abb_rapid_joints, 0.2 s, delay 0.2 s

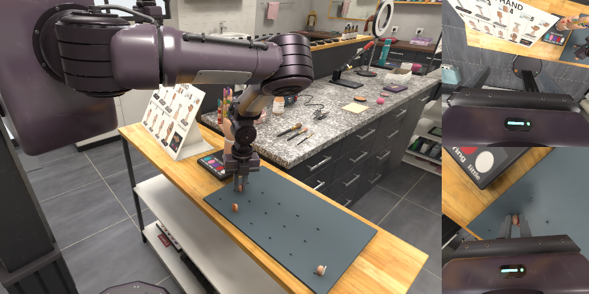R joints 85 31 -124 88 -54 -3 95, 465 -175 870, -1 0 -100, 80 -61 0, 16. L joints 154 40 -136 108 -80 43 143, 443 245 1278, 0 0 -100, 0 -100 0, 110. Torso joints 859. Base. Camera -81 -623 1437, 61 61 -51, 71 -71 1
T_ROB_R: MoveAbsJ [85.2,30.9,-123.9,88.3,-53.6,-3.1,94.9], vmax, fine, tool0;
T_ROB_R: g_MoveTo 16.1;
T_ROB_L: MoveAbsJ [154.0,40.1,-135.8,108.4,-79.5,42.7,142.9], vmax, fine, tool0;
T_ROB_L: g_MoveTo 110.0;
Set_torso [859.2];
Set_base [0.0,0.0,0.0];

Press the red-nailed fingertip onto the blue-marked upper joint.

T_ROB_R: MoveAbsJ [94.4,33.2,-122.7,95.9,-59.5,0.7,90.3], vmax, fine, tool0;
T_ROB_R: g_MoveTo 0.1;
T_ROB_L: MoveAbsJ [153.9,40.3,-135.8,108.6,-79.5,42.6,143.0], vmax, fine, tool0;
Set_torso [860.3];
